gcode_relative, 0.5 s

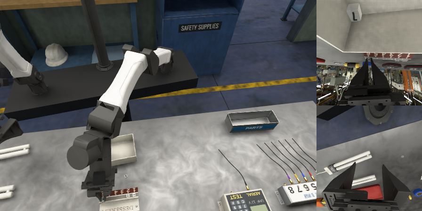R 354 -308 123, 2 1 -100, 46 89 2, 75. L 601 -54 26, 68 -18 -71, 12 98 -14, 8. Camera 797 66 645, -62 16 -77, 25 97 0

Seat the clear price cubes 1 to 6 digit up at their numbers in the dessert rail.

T2 G91 G1 X0.0 Y0.0 Z-0.3 A0.1 B0.1 C-0.1 S22.8
